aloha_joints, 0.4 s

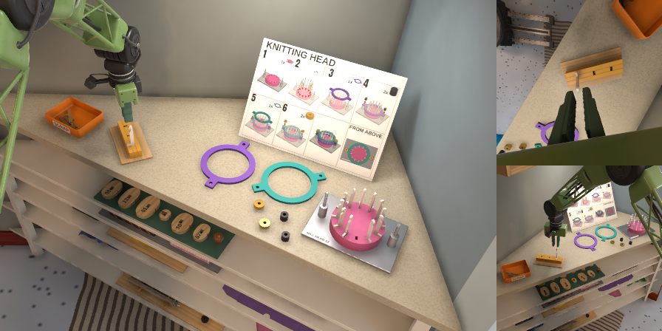R joints 14 42 94 1 43 55, 887 -199 124, 2 1 -100, 94 35 2, 14. Torso joints 618. Camera -192 -433 1004, 71 -7 -70, -5 -100 5
[0.240, 0.727, 1.642, 0.021, 0.759, 0.955, 0.13, 0.618]

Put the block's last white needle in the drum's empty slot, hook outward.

[0.240, 0.731, 1.638, -0.005, 0.773, 0.981, 0.13, 0.618]
